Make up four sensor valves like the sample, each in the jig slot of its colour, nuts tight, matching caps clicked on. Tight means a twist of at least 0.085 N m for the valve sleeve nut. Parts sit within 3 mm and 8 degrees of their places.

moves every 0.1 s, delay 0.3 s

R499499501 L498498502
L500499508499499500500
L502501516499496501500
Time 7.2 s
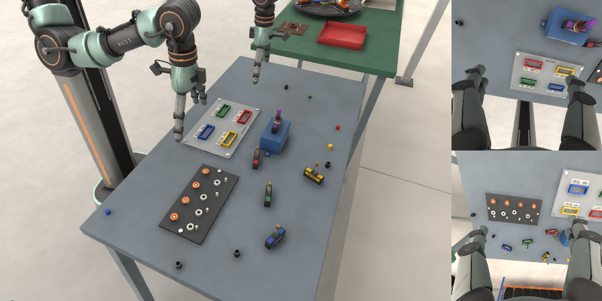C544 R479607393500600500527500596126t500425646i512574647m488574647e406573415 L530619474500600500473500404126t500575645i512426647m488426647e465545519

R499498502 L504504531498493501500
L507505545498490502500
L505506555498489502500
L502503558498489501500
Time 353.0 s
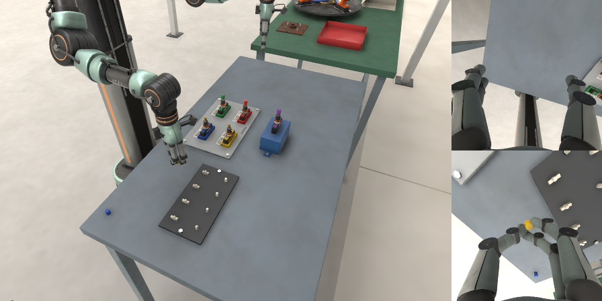C544 R465653404501600498557498418000t500492644i512514647m488499642e396588447 L541628551500600500489500401126t500575645i512426647m488426647e471591583

R543486540499494499500
R541487538499494498500
R536488534499494498500
R525491525499496499500
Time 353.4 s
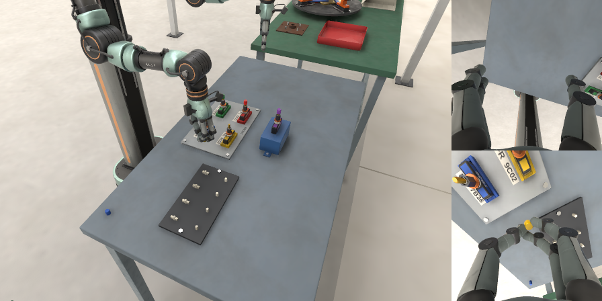C544 R484647421503600495564494424000t500492644i512514647m488499642e412591461 L541628551500600500489500401126t500575645i512426647m488426647e471591583

R515494515499498499500
R506497507i500477488m500494497
hold
hold
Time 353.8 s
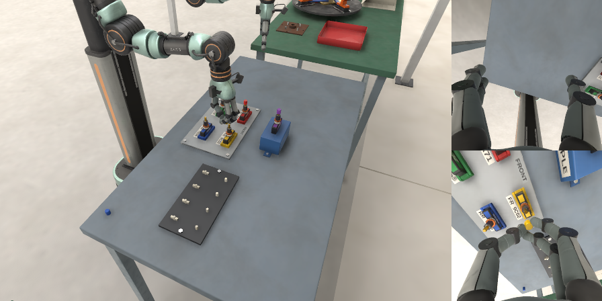C544 R501642436505600494570492429000t500492644i512514647m488499642e425589473 L541628551500600500489500401126t500575645i512426647m488426647e471591583

hold
hold
R499500500501500500500
R498501500503500498500
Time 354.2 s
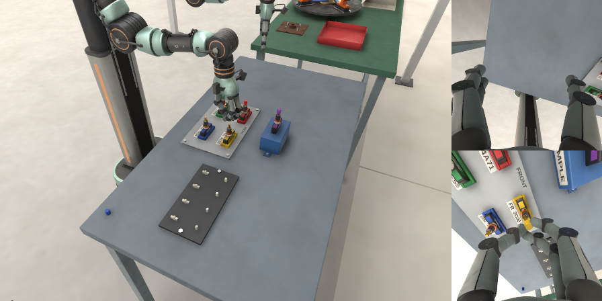C544 R502642437506600494571491430000t500492644i512513646m488499642e425588473 L541628551500600500489500401126t500575645i512426647m488426647e471591583

R498502500505500496500
R498503500507500495500
R498504501508500494500
R498504501507500494500
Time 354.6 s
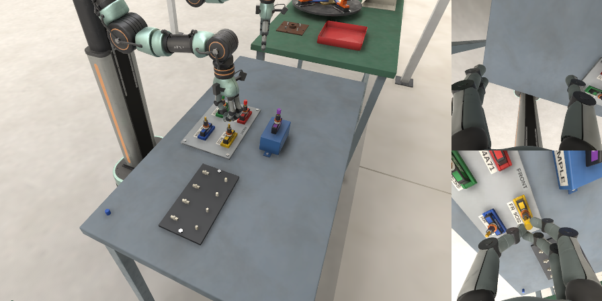C544 R502642437507600496571492430000t500492644i512513646m488499642e425589472 L541628551500600500489500401126t500575645i512426647m488426647e471591583

R498504501506500496500
R498504500504500498500
R499504500
R500504501500500499500
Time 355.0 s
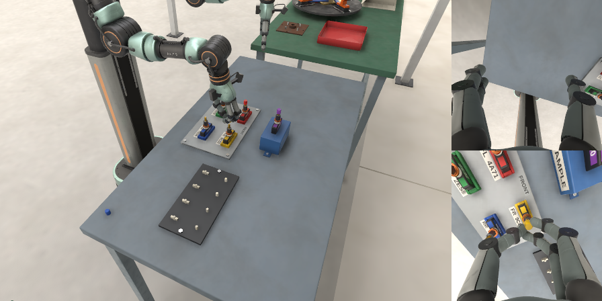C544 R502645438516599507570494429000t500492644i512513646m488499642e420590467 L541628551500600500489500401126t500575645i512426647m488426647e471591583

R500504501
R498505501
R498505500
R498507499
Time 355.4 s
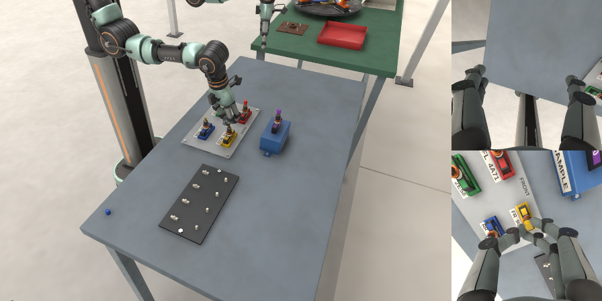C544 R502647438517598510570495429000t500492644i512513646m488499642e420590467 L541628551500600500489500401126t500575645i512426647m488426647e471591583

R499506499
R499504500
R498504501
R498504501
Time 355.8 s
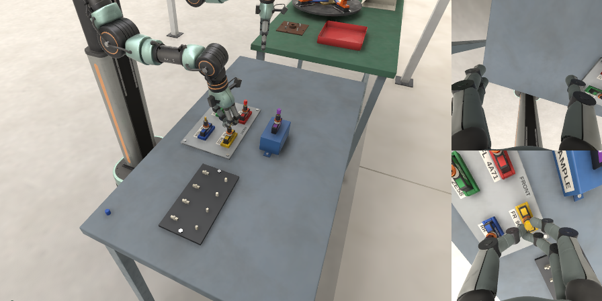C544 R502649438517598510570495429000t500491645i512513646m488499642e420590467 L541628551500600500489500401126t500575645i512426647m488426647e471591583

hold
hold
R498503501501500501500
hold
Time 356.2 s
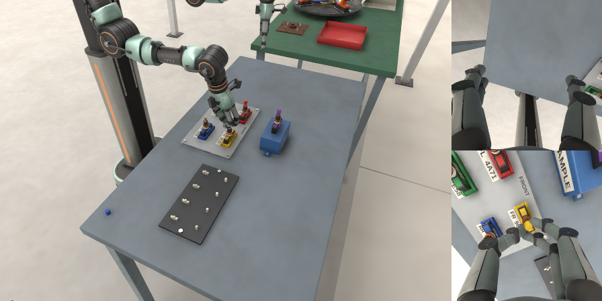C544 R502649438518598509570494429000t500491645i512513646m488499642e420590467 L541628551500600500489500401126t500575645i512426647m488426647e471591583

R498504500502500502500
hold
hold
hold
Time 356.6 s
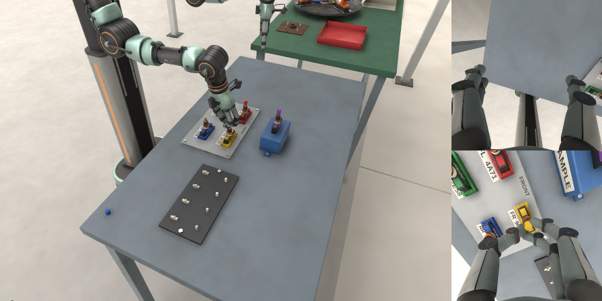C544 R502650438517598510570495429000t500491645i512513646m488499642e421589466 L541628551500600500489500401126t500575645i512426647m488426647e471591583

R498503501501500501500
hold
hold
R498504501
